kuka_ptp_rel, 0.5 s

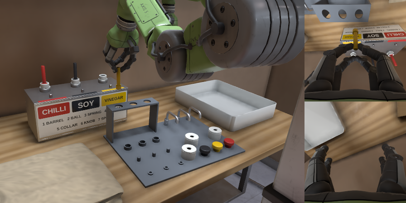R joints 3 70 12 10 144 112 73, 718 -233 257, 0 0 -100, 39 92 0, 126, tips 18 -74 147, 18 74 147, -18 74 147, -18 -74 147. L joints -11 -43 96 63 33 -110 -50, 516 123 259, 43 -5 -90, 10 100 -1, 6, tips 18 11 146, 18 -11 146, -18 -4 146, -18 6 146. Torso joints 817. Base. Camera -247 537 501, 74 -55 -39, -57 -82 6

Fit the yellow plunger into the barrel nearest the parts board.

R: PTP_REL {A1 0.00, A2 -0.07, A3 0.14, A4 -0.03, A5 -0.01, A6 0.03, A7 -0.02}
L: PTP_REL {A1 1.01, A2 34.33, A3 -10.78, A4 -24.56, A5 0.60, A6 1.61, A7 -3.33}
L: GRIP(0.0)
